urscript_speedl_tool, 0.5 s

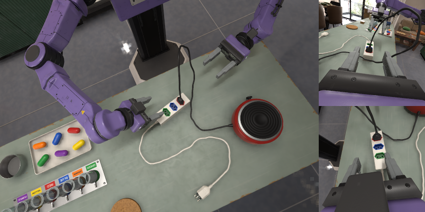R -81 598 163, 56 71 43, 61 0 -79, 62. L 135 582 299, -78 13 -61, -62 -2 78, 58. Camera 1519, -9 96 27, 100 10 0

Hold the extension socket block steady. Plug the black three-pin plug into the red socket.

speedl(in_tool([0.009, -0.004, -0.007, 0.00, 0.00, 0.00]), a=5) # right
rq_move(87) # right
speedl(in_tool([0.000, 0.000, 0.000, 0.00, 0.00, 0.00]), a=5) # left
rq_move(98) # left
